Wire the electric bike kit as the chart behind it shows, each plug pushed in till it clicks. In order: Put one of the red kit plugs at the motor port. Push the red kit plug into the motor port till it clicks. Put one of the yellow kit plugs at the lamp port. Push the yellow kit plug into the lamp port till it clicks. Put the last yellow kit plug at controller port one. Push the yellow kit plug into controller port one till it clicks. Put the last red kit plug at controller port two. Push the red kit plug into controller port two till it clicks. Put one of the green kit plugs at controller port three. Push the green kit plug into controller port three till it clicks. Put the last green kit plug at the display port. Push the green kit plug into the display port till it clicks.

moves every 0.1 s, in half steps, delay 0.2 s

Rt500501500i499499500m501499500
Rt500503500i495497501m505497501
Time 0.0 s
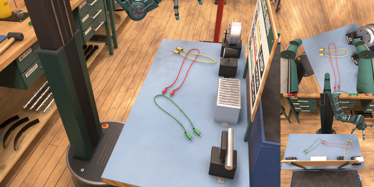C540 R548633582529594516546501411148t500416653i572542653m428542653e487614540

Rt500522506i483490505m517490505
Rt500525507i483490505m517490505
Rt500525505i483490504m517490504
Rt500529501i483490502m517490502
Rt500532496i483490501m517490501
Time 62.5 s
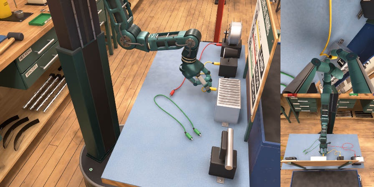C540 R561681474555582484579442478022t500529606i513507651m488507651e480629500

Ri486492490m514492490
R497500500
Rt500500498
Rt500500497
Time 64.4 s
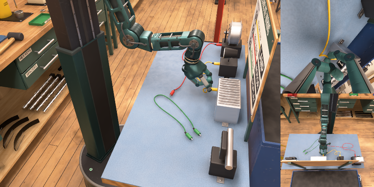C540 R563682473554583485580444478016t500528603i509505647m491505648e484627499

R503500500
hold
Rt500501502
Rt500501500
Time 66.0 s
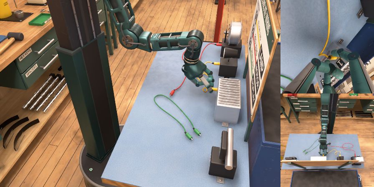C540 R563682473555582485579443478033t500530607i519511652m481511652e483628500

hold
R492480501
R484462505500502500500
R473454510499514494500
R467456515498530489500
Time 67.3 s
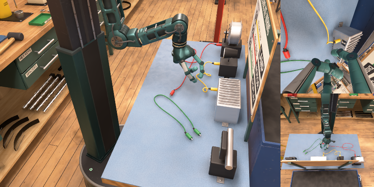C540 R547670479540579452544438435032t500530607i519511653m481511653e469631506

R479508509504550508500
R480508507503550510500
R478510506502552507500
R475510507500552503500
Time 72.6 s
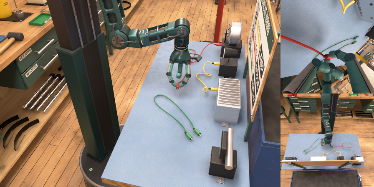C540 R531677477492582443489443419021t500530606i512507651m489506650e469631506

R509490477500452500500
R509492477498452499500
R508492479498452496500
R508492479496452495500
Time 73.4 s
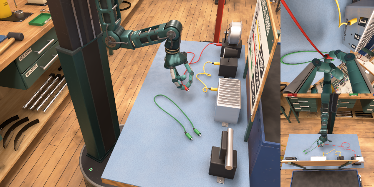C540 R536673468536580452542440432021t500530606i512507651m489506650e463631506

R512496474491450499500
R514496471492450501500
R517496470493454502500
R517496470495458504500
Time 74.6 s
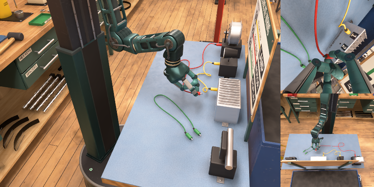C540 R544671455559578481576438482021t500530606i512507651m489506650e471630500

hold
hold
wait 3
R503502502502500501500
R508508506
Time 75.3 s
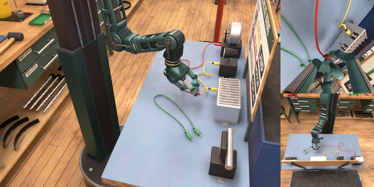C540 R544672455559578481576438482021t500530606i512507651m489506650e471630500

R516514509503500502500
R519520514504500505500
R523524517507500508500
R524526518507500508500
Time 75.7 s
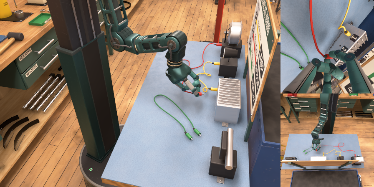C540 R547674457558580482577440480021t500529606i512507651m489506650e473630499

R528524516505500506500
R528520513504500505500
R527514507
R523508502
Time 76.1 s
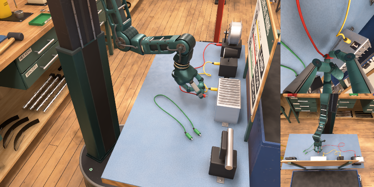C540 R552680460553583485580445478021t500530606i512507651m489506650e479629497

R516502499
R512500497
R514500495
R515500496
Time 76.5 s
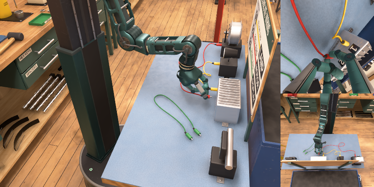C540 R556681460553583486580445478021t500530606i512507651m489506650e482628496

R515500496
R516500495
R515500496
R512498497
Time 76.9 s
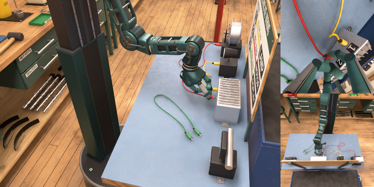C540 R560681459553583486580445478021t500529606i512507651m489506650e485627494

R512498497
R512498497
R514498495
R515500496
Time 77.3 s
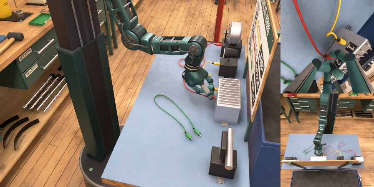C540 R561681459553584486581445478021t500530606i512507650m489506650e487626494

hold
R512498497
hold
hold
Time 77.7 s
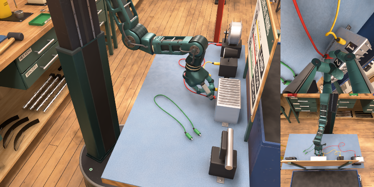C540 R562681459553584486581445477021t500529606i512507650m489506649e487626493

R507500498t500499498
R504500498
hold
hold
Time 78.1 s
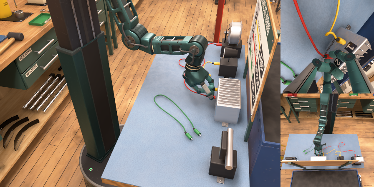C540 R561681459553584486580445478021t500529604i512507650m489506649e487626494

Ri503502498m497502498
Ri507504499m493504499
Rt500501501i507504499m493504499
Rt500501502i508505500m493504499
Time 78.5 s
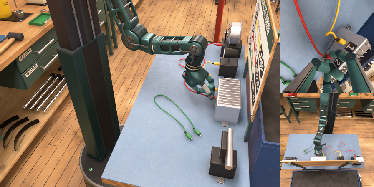C540 R562681459553583486580445478024t500528604i515508649m487508648e487626494

Rt500501502i504502502m495503502
Ri500500503m498501503
Rt500500501i497499503m502499503
Rm502499503
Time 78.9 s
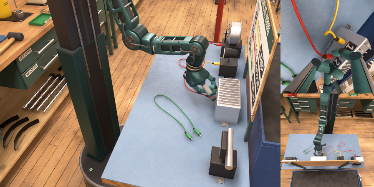C540 R562681459553583486580445478036t500530606i521512651m479512650e487626494

hold
hold
hold
hold
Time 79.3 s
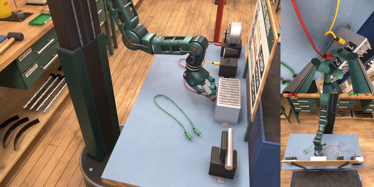C540 R562681459553583486580445478032t500529607i519511652m481511653e487626494

R493500502
R489500505
R482500507500500497500
R478500506498500496500
R481502506
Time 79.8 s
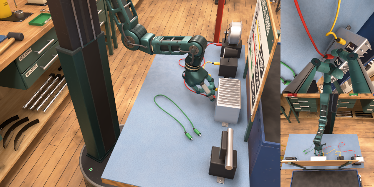C540 R561681459554583486580445478032t500530607i519511652m481511653e485627495

R488500503
R494500501
hold
hold
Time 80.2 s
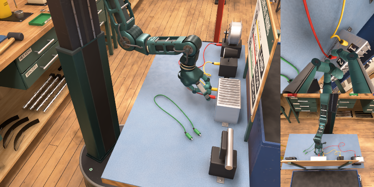C540 R557681460555582485579443478032t500530607i519511652m481511653e481628496

hold
Ri493496501m508495500
Ri485491492m515491492
Ri485491492m515491492
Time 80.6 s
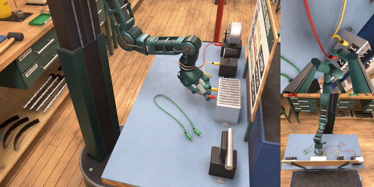C540 R557681460555582485579443478030t500530607i517510653m483510653e481628496

Ri486492491m514492491
Ri486492491m514492491
hold
Rt500500498
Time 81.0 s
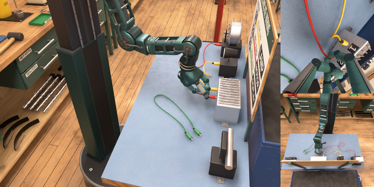C540 R557681460555582485579443478017t500529607i509505649m491505649e481628496

Rt500499497
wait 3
R506504499500502497500
R514506498
R521502495
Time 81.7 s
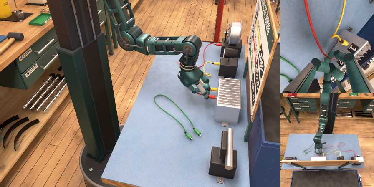C540 R557682460555582484579443478017t500528604i509505649m491505649e481628496

R526498492t500501503
R531498491t500501502
R534496490t500500499
R530496492
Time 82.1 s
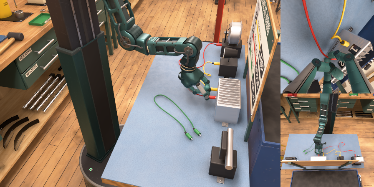C540 R559682460555582484579443477017t500529606i509505649m491505649e484627495

R530494492
R525496493498498496500
R518498496
R511498498
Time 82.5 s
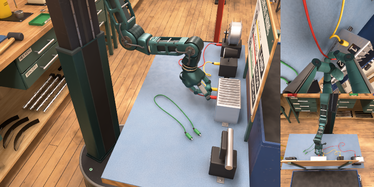C540 R559682460554583485579444477017t500529604i509505648m491505648e484627495

R506500499
R504500501
R506498499t500501503
R506500499t500501502
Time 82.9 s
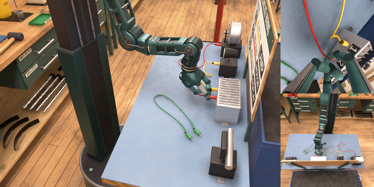C540 R559682460555582484579443478017t500529604i509505649m491505648e483627496

R506500499t500500499
Ri503502498m498501498
Ri507504499m493504499
Ri507504499
Ri507504499m493504499
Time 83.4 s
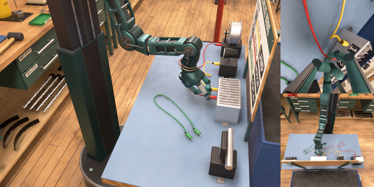C540 R559682460555582484579442478019t500529604i511506648m490506648e483627496

Rt500500501i508504500m493504498
Ri504502502m494503502
Rt500500502i500500503m499501503
Rt500500502i497498502m503498502
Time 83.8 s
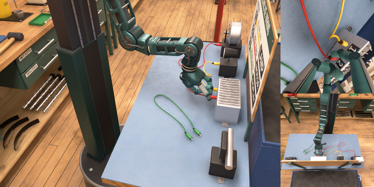C540 R559682460556582484579442478032t500529604i519511647m482511646e483627496

Ri498499503m503498503
Ri500500503m501499503
Rm499501503
hold
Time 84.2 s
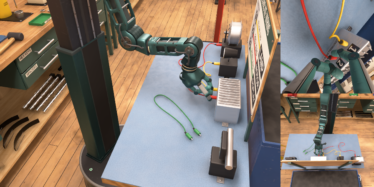C540 R559682460556582484579442478031t500529606i518511651m482510650e483627496

hold
R494482501
R485464504500502500500
R467452511496508495500
R452448512494516488500
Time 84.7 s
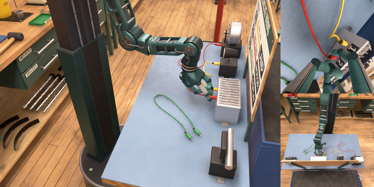C540 R559679460556582484579442478032t500529606i519511652m481511652e482628496

R450462493494524488500
R455482470498530493500
R469498450501534498500
R482508443503534502500
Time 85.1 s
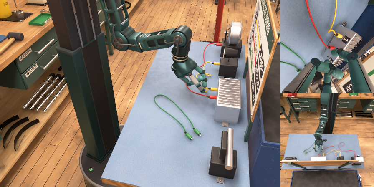C540 R549670460558577474571436470032t500529606i519511652m481511652e472630501

R488510442505534504500
R487508443505536504500
R487508443504536505500
R490508443505534506500
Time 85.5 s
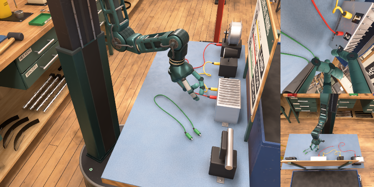C540 R545672446547579461560439449032t500529606i519511652m481511652e475629497

R494512441504532505500
R498514439502530504500
R501516444503526502500
R504516451502520501500
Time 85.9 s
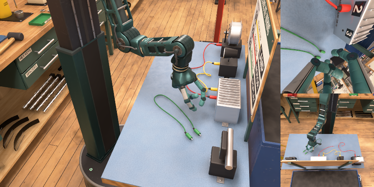C540 R543674434535581454549442435032t500529606i519511652m481511652e482627490

R504514464500512500500
R503510475498508499500
hold
hold
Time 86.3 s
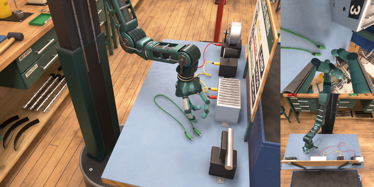C540 R543678424528582450540443429032t500529606i519511652m481511652e486624484

R500500500
hold
hold
hold
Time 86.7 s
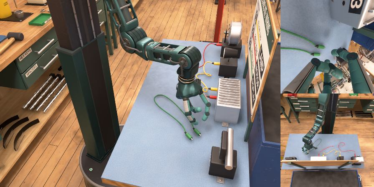C540 R543678424528582450540443429032t500529606i519511652m481511652e486624484

R497514500
R496528502
R494542501500502500500
R493550500
R494546501
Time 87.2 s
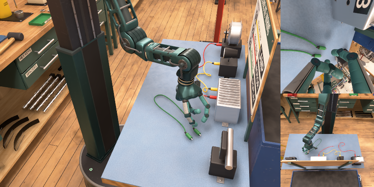C540 R543682424528582450540443429032t500529606i519511652m481511652e485624485

R497534500
R500522500
R500512500
hold
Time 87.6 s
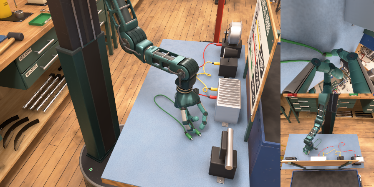C540 R542691424528582450539443428032t500529606i519511652m481511652e485624484

hold
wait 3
Ri492496500m507496500
Ri485491492m515491492
Ri485491492m515491492
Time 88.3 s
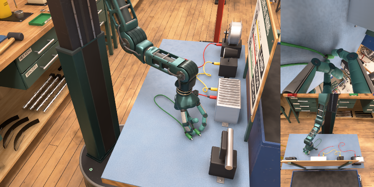C540 R542692424528582450539443428032t500529606i519511652m481511652e485624484

Ri486492491m514492491
Ri486492491m514492491
hold
Rt500500499
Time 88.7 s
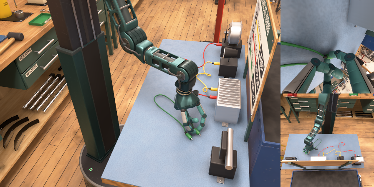C540 R542692424528582450539443428021t500529606i512507650m488507650e485624484

Rt500500498
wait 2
R500488500
R500472500
R500452507500498500500
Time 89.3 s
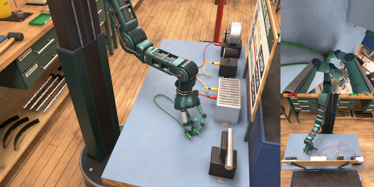C540 R542692424528582450539443428021t500529604i511507650m488507650e485624485

R499442514500494500500
R497450520500482500500
R493462522500470500500
R495474521500464500500
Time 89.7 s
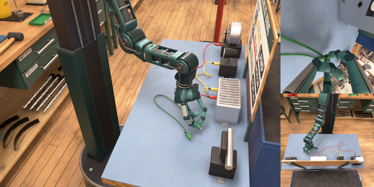C540 R542681426530582451542442430021t500529604i511507650m488507650e483626487

R496482519500464500500
R496484519498464499500
R497486520498464499500
R497488520500464500500
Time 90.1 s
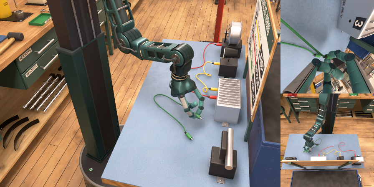C540 R541676431542582460559442443021t500529604i511507650m488507650e479627489

R496488522500464500500
R498490523498466499500
R498492523497468498500
R499494522497474498500
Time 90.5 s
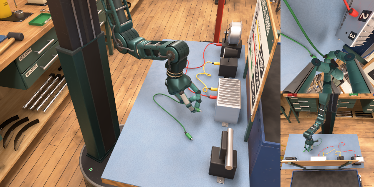C540 R541673436552581473571442461021t500529605i511507650m488507650e477628491

R500494520498478499500
R501496518498484499500
R501498513498490499500
R500500507
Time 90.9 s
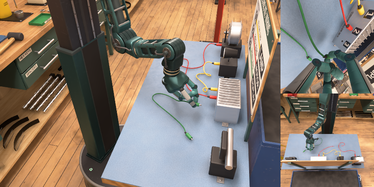C540 R541671441557580481576440476021t500529604i511507650m488507650e475629493

R500500503500498500500
hold
hold
hold
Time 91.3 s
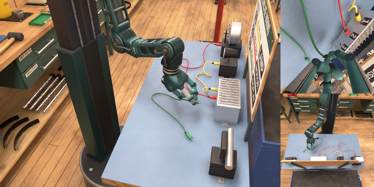C540 R541671442558580483577440479021t500529604i511507650m488507650e475629493

R503502502
R506508505
R513514509502500501500
R517520515
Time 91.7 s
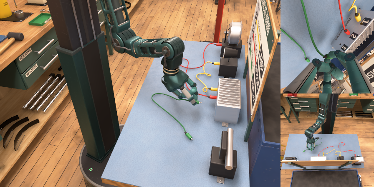C540 R541672442558580483577440479021t500529604i511507650m488507650e475629493

R524524518502500501500
R526528519502500501500
R527526517502500501500
R527522514502500501500
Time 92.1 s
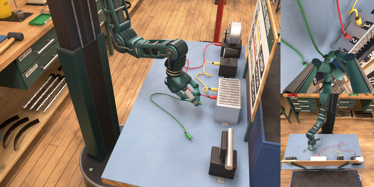C540 R545677446557580484578441479021t500529604i511507650m488507650e477628494

R524514508
R522508501
R517502497
R512500497
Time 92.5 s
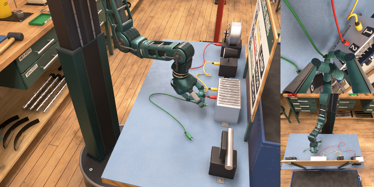C540 R551681448557581484578441478021t500529605i511507650m488507650e480628493

R512500497
R515500496
R518500496
R516500495
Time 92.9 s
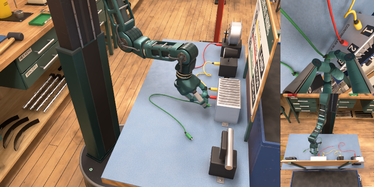C540 R554681447557581484578441478021t500529604i511507650m488507650e482627491

R514498495
R512498497
R512498497
R514498498
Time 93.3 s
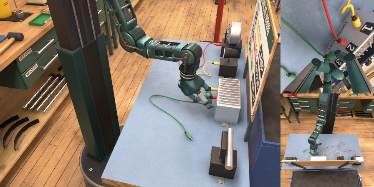C540 R557681446556581484578442478021t500529604i511507650m488507650e485626490

R515500496
R515500496
hold
Rt500500499
